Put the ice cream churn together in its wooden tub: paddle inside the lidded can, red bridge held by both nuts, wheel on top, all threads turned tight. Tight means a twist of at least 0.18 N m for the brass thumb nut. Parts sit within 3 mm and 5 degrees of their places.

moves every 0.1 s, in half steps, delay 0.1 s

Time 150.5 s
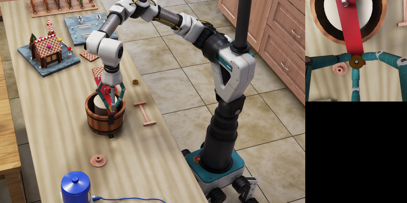C542 R477807578500600499590500456023t500483699i516510699m484508699e498734666

R504498500501636498500
R505498499500624500500t500508498i491495497m511494496e516478493
R505498499502600501500t500499500i500499500m500499500
Rt500499500i501500500m499500500
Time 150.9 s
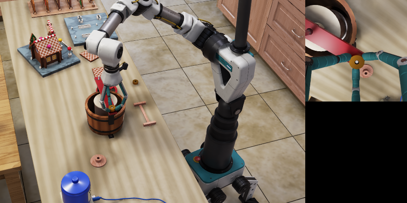C542 R477807578500600500530500404023t500483699i516510699m484509699e501731665

R503498499500502500500t500498500i501501500m499500500
R503498499500448500500t500498500i502501500m499501500
R504498500500406500500t500498500i502502500m498501500
R503498499500380500500t500497500m498502500
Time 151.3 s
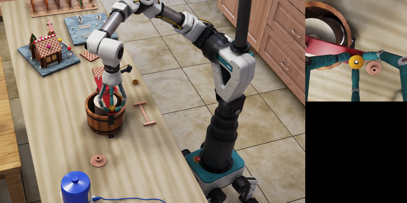C542 R477807578500600500517500402028t500480699i518511699m481509700e502729665

R503498499500368500500i502501500
R503498499500364500500t500498500e484526500
R503498499500364500500t500498500m499501500
R503496499500364500500i501500500
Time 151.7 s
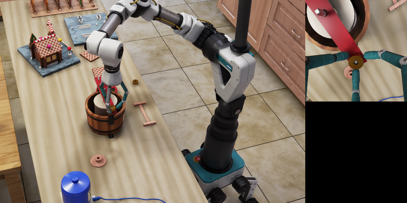C542 R477807578500600500581500441034t500477699i520512699m479511700e499734666

R503498499500364500500
R503498499500364500500
R503498499500364500500e490520501
R503496499500364500500
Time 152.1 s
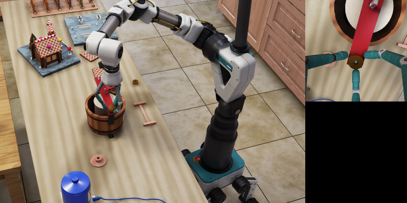C542 R477807578500600500598500520036t500476699i521512699m478512700e496738666

R503496499500364500500
R504498500500364500500
R503498499499364502500
R504498500500364500500
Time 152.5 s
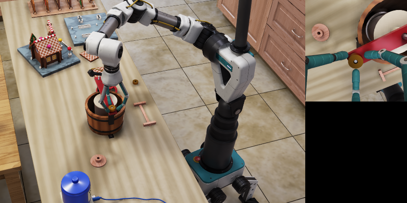C542 R477807578500600500551499586036t500476699i521512699m478512700e495742666

R504496500500364500500e492518498
R503498499500364500500
R503498499500364500500
R503498499500364500500
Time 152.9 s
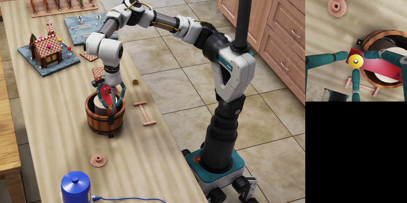C542 R477807578500600500470500596036t500476699i521512699m478512700e493745665

R503500499500364500500
R503498499500364500500e495514497
R504498500500364500500
R503496499500364500500
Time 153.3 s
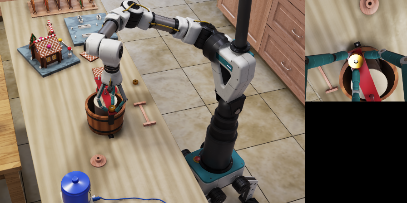C542 R477807579500600500409500542036t500476699i521512699m478512700e492748665

R504498498500364500500
R504498498500366500500
R504498500500366500500
R504496500500378500500t500504500i496497500m505497499e497508501
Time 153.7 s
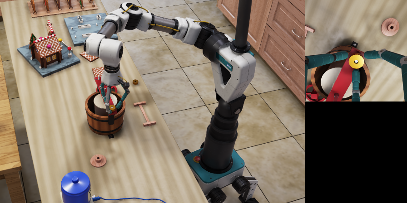C542 R477807578500600500408500462036t500476699i521512699m478512700e491750665

R503498499500400500500t500510500i492495500
R503498499500432500500t500505500i496498500m505498500
R503498499500464500500t500504500i501500500m504498500
Rt500503499i495496498m506498499
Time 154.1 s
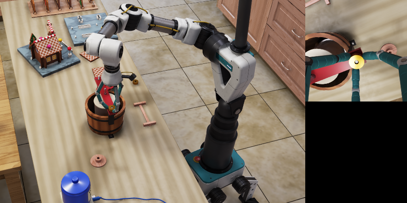C542 R478807578500600500449500414027t500481700i517510700m482509699e491752665

Rt500509497i487491495m513494495
Rt500511496i483490494m515493494
hold
R504498498500512500500m514495495
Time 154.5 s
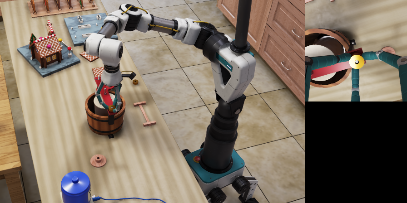C542 R477807579500600500454500411024t500483699i517509699m483508699e491752665

R504498498500532500500
R504496498500564500500
R504496498502598501500i483492494m515494495
R504498498502622501500i484493495m514494495
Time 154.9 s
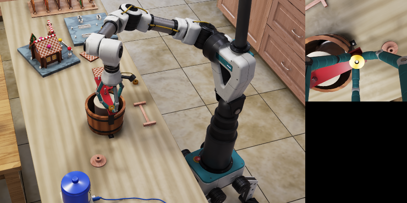C542 R477807579500600500434500425024t500483699i517509699m484508699e491752665

R504498498500632500500
R503498499499636502500i483492494m515494495
R503498499499636502500t500512496i481491493m517493494e506482506
R501498498500636500500t500510497i483492494m515494495
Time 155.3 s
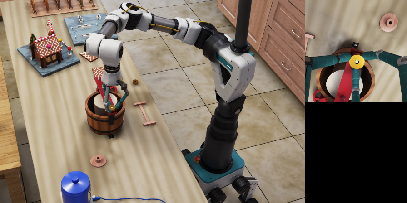C542 R478807578500600500400500495024t500483699i517509699m484508699e491750665

R500498500500636500500t500512496i481491493m517493494
R500498500500636500500t500513496i479491493m518492493
R502498501500636500500t500515495i478490492m520491492
R502498501500636500500e504488500
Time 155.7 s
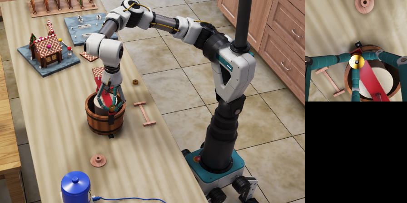C542 R478807578500600500429500571023t500483699i517509699m484508699e492747665

R501498503500636500500i477490492
R502498501502636501500
R501498503502636501500e507484500
R501498503500638500500i476493492m518490493
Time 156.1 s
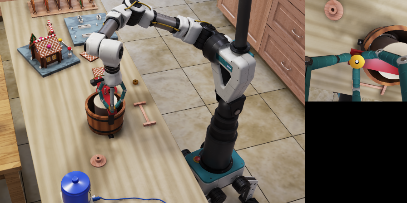C542 R478807578500600500504500600023t500483698i518507699m485510698e493744666

R502498504500638500500
R502498504500636500500i475495492m518488493e508482498
R503498502501636498500m517486493
R505496503500636500500i474499492m516483492
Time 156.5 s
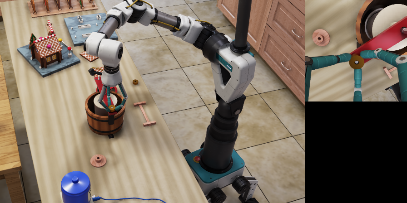C542 R477807578500600500577500564023t500483698i518505699m487513698e495741666

R505498503500638500500i474501492m512479492
R507496500500620500500i476507493m511474492
R509496496500590500500i478510495m508469492e509486493
R507496492500564500500i481512496e509488493
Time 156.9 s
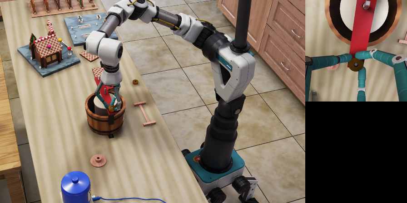C542 R477808580500600500600500492020t500485698i512497696m492519698e496738667

R503498495500474500500e495510497
Rt500515495i484501495m513477493
hold
hold
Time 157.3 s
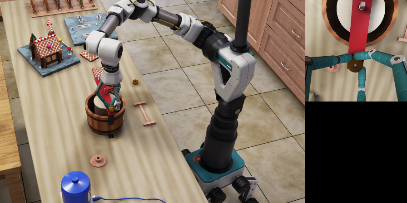C542 R477808580500600500600500496019t500485698i510496696m491520698e497737666

hold
R506496490499514502500t500522492i475496490m524472487
R508496486499532502500t500526490i470494487m528469484
R507494483500544500500i470494486
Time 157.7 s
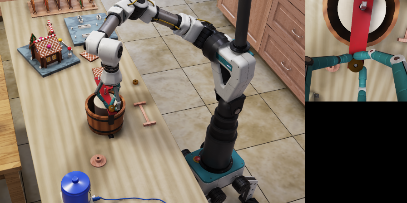C542 R477808580500600500600500492018t500486698i510495696m494520698e497738666

R509494480500544500500t500524491i473497488m520468487
R507492481500530500500t500521492i476501491m512470490
R507492483t500518494i480502493m509474492
Rt500516495i483504495m505477494
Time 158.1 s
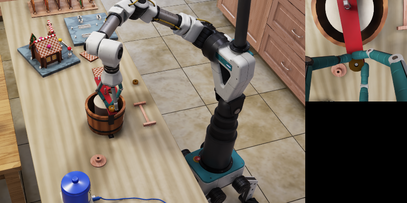C542 R477808579500600501595500468018t500486698i509491695m502519696e497736665

Rt500514496i486506496m502478495
Rt500513496i487507497m500479496
R504498498500500500500t500512497i488508498m499480497
hold
hold
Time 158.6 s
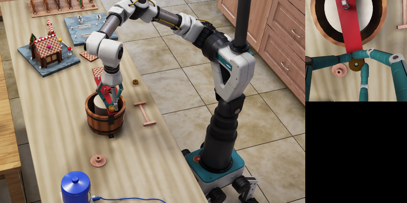C542 R477808579500600501594501467019t500485698i510492696m501520696e498736664

hold
R503498499500500500500
hold
hold
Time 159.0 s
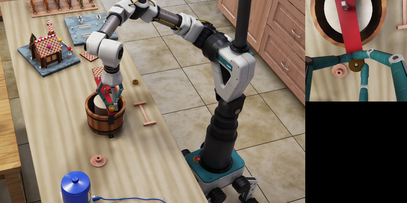C542 R477808580500600502594501466018t500486698i509492696m500520696e498736665

hold
R503498499500500500500
hold
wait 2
Rt500513496i488505497m504478496
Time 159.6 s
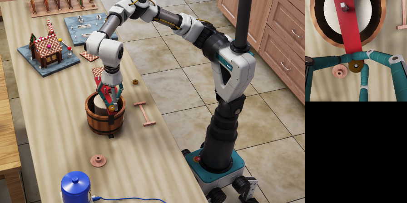C542 R477808580500600502594501465017t500487698i508493695m499521697e497736666

R503496495t500511497i490505498m505482497
R505494487497496501500t500503499i498510501m497486500
R506492482496494500500t500493501i509516504m487492502
R507492483t500489501i513518504m482495503
Rt500490501i512520504m479495503
R502496492500498500500t500493500i506512500m484496501
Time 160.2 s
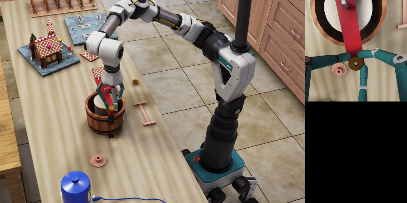C542 R477807579500600500594500467027t500480699i518505699m490518699e497736665

R503498499t500499500i501503500m494497500
Ri499499500m500497500
R503498502500490500500i498497500
R503498499500470500500
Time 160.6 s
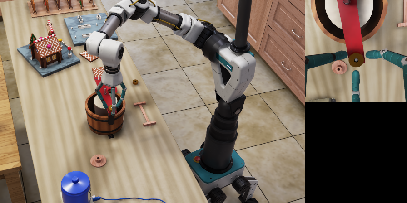C542 R477807577500600500595500468040t500475700i522514700m477513700e497736665

R503498499500440500500m501500500
R503498499500408500500
R502498501500396500500
R504498500500406500500
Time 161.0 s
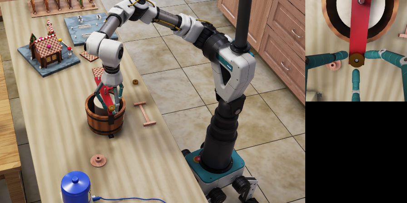C542 R477807577500600500600500499037t500475700i521513700m479512700e496738665

R503498499499432502500
R504496500499464502500
R504498500500486500500
hold
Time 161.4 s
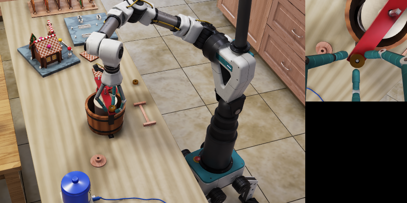C542 R477807578500600499590501543037t500475700i521513700m479512700e495741666

hold
hold
Rt500505500i495497500m505497500
Rt500510500
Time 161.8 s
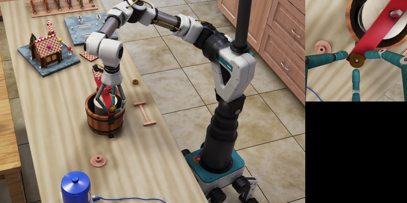C542 R478807578500600500590500545037t500475700i521513700m479512700e495741665

R502498501t500505500i495497500m505497500
Ri500499500m505497500
Rt500509497i488493496m511494496
Rt500519493i477486490m522488490
Rt500520493i476486490m522488490
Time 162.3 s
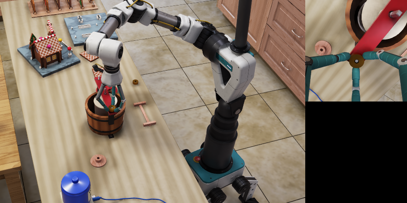C542 R477807578500600500590500544025t500481700i518510700m485508700e495741666

hold
R503496499500506500500t500517494i478485491
R503496499500516500500
R504496500500526500500e504492498
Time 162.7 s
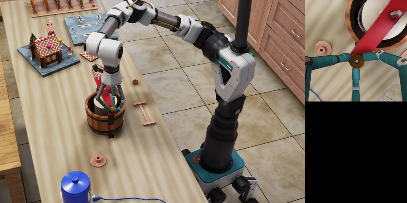C542 R477807578500600500590500544023t500483699i516510699m485508699e495741666

R504496500499532502500
R504496500501534503500
R503496499500534500500t500520493i472486489m523484489
R503496499500530500500t500523492i468486487m525481488
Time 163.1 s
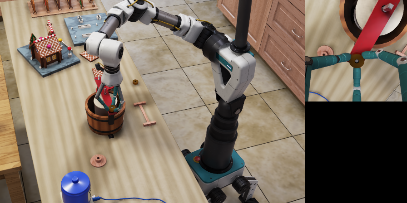C542 R477807578500600499596500527023t500483699i518508699m487510699e496739666

R502496501500524500500t500525490i464486484m527478486
R504498500500496500500i463487484m525477486
R504498500500488500500i462488484m525476486
Rt500524491i463489485m524475486
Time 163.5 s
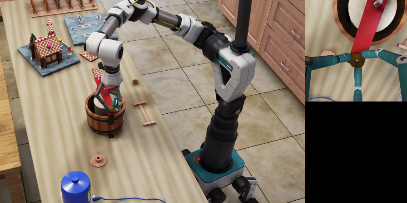C542 R477807578500600500599500515022t500484698i519506699m489511699e496739665

hold
hold
R503496502500510500500t500526490i461487483m526475485
R503496502500522500500i459487482m527474484
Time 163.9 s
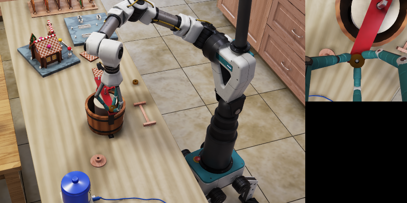C542 R477807578500600500598500520022t500483698i518507699m488510699e496739665

R502496504500530500500t501527490m527473484
R504496505500532500500m527472483
Ri458489481
Rt501527489i457490481m526470483
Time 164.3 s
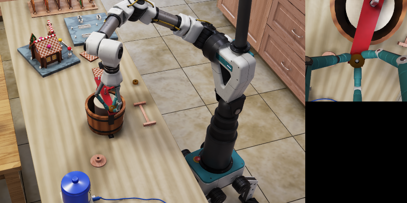C542 R477807578500600499600500507022t500483698i518507699m488511699e496738666

R504496505502506501500
Rt501527489i457492482m526469483
hold
Rt501521493i470488488m523481489
